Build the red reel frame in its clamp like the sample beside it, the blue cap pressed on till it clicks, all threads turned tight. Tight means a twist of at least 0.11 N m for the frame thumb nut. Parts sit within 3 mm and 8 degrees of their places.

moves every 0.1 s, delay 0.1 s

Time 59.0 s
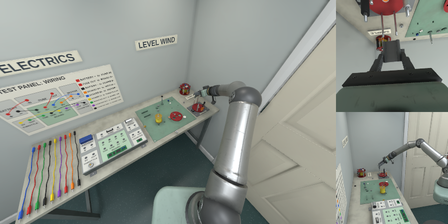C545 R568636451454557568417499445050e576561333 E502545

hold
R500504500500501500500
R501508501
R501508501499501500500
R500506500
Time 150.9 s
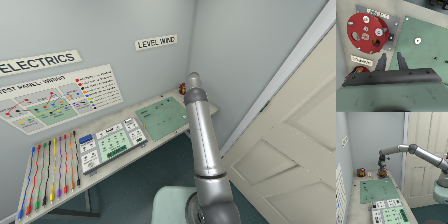C545 R550650436506599511447513416030e535569343 E502545

R452509511506466491500
R452508511505466490500
R452508511504466488500
R452509511504466487500
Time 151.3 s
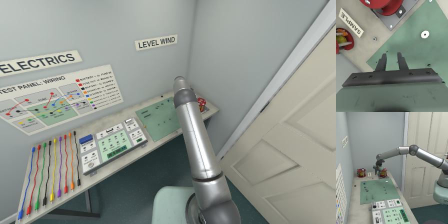C545 R529654440511596524499524403030e523568340 E502545

R452509510504467486500
R452508510503468485500
R452508510502469484500
R453508510502469483500
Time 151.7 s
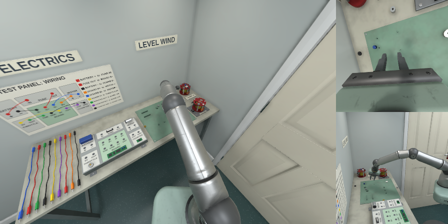C545 R508657445517592536551523417030e512573339 E502545

R454509509502470483500
R457509509501473483500
R465510507501478486500
R474512504500484490500
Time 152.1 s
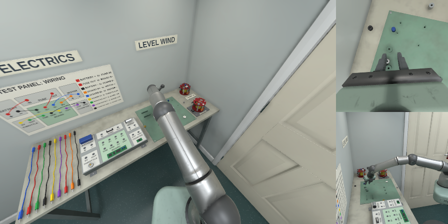C545 R487662449522585547587505451030e500586338 E502545

R487512502500492494500
R496511501
R500506501
R500503500
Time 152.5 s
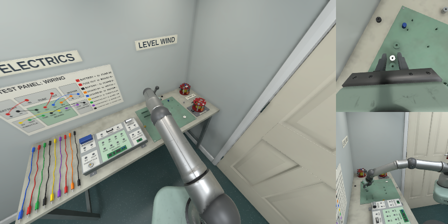C545 R483666449523584549590500457030e498592339 E502545

hold
hold
R500507500
R500515500
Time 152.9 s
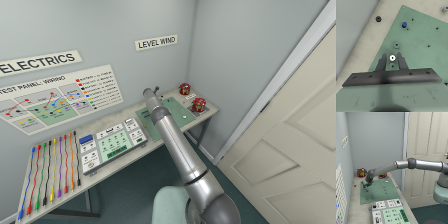C545 R483668449523584549590500457030e498592339 E502545

R500516500
R500511500
R500506500
hold
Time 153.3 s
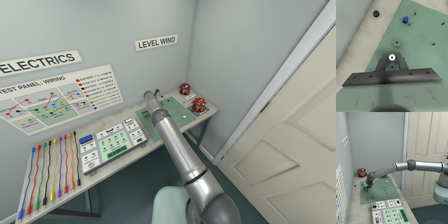C545 R483673449523584549590500457030e498595339 E502545

hold
R500500500500499500470
hold
hold
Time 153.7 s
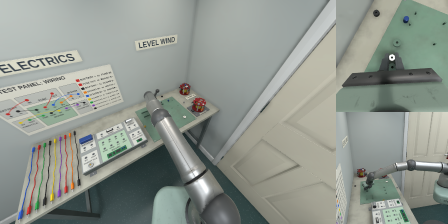C545 R483673449523584549591500458015e498595339 E502545

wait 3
R500490500
R503482500
R518480499498495500500
R534483498496489500500
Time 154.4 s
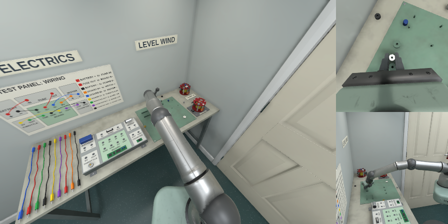C545 R483669449523584549591500458015e498592339 E502545

R545484497496485501500
R548488496496483501500
R550489497496483501500
R549489497496483501500
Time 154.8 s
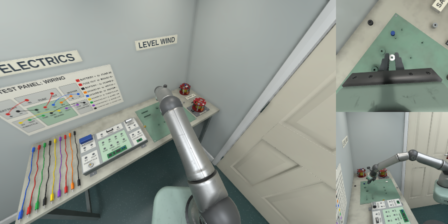C545 R504662448511587548598499481015e517571340 E502545

R549489497497483501500
R549489497498483501500
R550489497499483501500
R550488497499482501500
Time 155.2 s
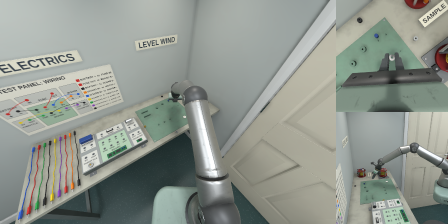C545 R523658447499589546600499504015e535564340 E502545

R549488496500482501500
R549487496501482501500
R549488496501483501500
R550488496501483501500
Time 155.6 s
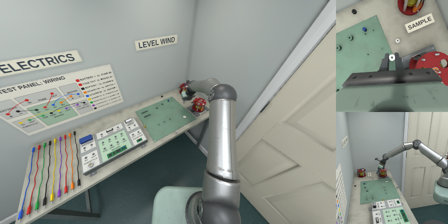C545 R545652446485589544595501530015e561562338 E502545

R549488496502483502500
R549488496503483502500
R548489496503483502500
R545490496503484502500
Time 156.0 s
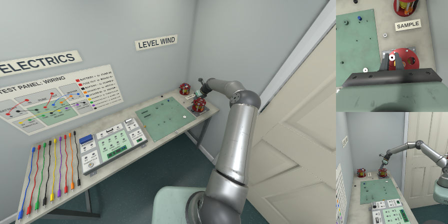C545 R569646444471587541583501556015e586569333 E502545

R538494497504487501500
R530499498503490501500
R516506498
R504510500
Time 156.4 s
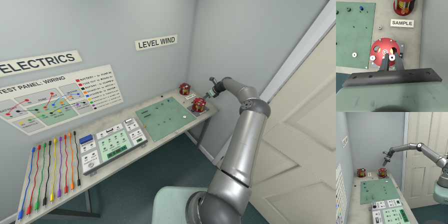C545 R584644443462584539572500570015e593575333 E502545

R499507500
hold
hold
hold
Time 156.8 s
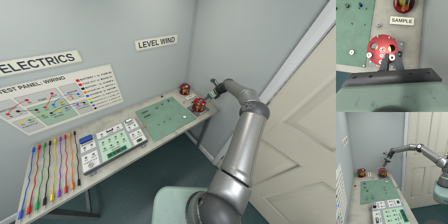C545 R585647442462584538571500570015e594577333 E502545

R500504501
R499508501
R499509500
R500507500
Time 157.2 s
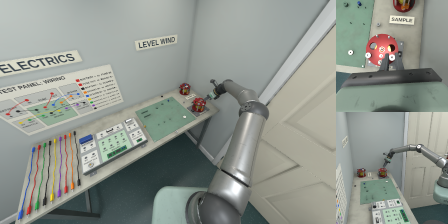C545 R585649443462584538571500570015e594578333 E502545

R500506500
R500505500501499500500
R500503500
hold
